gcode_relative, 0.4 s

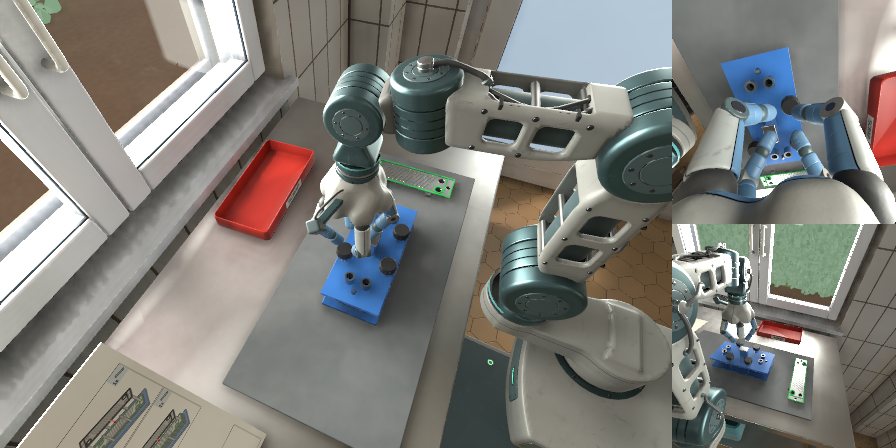R 517 53 1050, 0 0 -100, 59 -80 0, 35, tips 0 -27 158, 27 0 157, 0 27 157, -27 0 157. Base. Camera 380 379 1570, 27 -52 -81, -89 -45 -2

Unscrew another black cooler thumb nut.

G91 G1 X9.7 Y9.8 Z0.0 A0.2 B-0.1 C-48.1 S35.5
